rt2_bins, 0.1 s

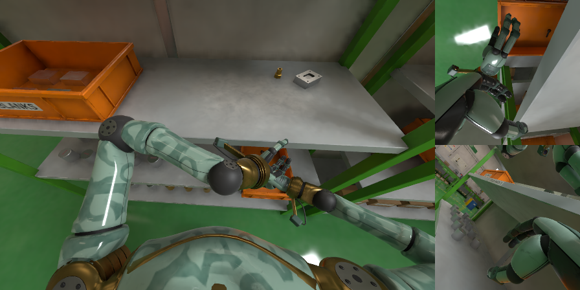R 325 -103 243, 30 57 -77, 41 65 64, 45, tips 13 11 104, 18 68 105, 3 69 105. L 328 -151 408, 70 -71 6, 23 31 92, 46, tips 13 -10 104, 18 -68 105, 4 -69 105. Camera 126 2 714, 57 4 -82, 6 -100 0

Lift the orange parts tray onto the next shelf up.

0 128 129 120 128 128 128 110 128 128 128 128 128 128 128 128 128 128 128 120 128 128 128 110 128 128 128 128 128 128 128 128 128
